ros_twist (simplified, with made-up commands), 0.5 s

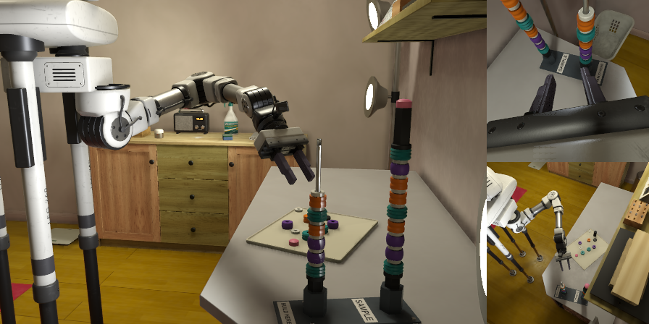R 711 -196 258, 39 -64 -67, -85 -52 0, 40. Base. Camera 583 -1172 499, 0 98 -21, 100 -1 -1

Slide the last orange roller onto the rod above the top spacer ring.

twist: {linear: {x: 0.054, y: 0.266, z: -0.101}, angular: {x: 0.00, y: 0.00, z: 0.57}}
gripper: {position: 0.040}
cmd_vel: {linear: {x: 0.000, y: 0.000}, angular: {z: 0.000}}
